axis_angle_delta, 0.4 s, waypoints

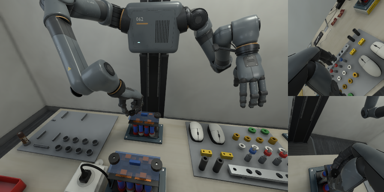R 467 -68 856, 0 -1 -100, -70 71 -1, 20, tips 16 27 123, 25 63 124, 6 64 125, -13 40 59. L 438 346 946, -13 26 -96, -98 11 16, 96, tips 17 13 122, 29 -106 123, 6 -107 125, -18 -107 121. Base. Camera 885 38 1190, -85 -10 -52, -11 99 -2

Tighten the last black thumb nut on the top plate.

right position: 0.0 0.1 0.0; rotation: 0.01 -0.01 -1.00 52.9; gripper: 0.5; thumb: 0.1 1.6 -0.4; index: 0.0 -0.6 -0.2; middle: 0.0 -1.0 -0.4; ring: 0.0 0.1 -0.1
left position: 0.0 0.0 0.0
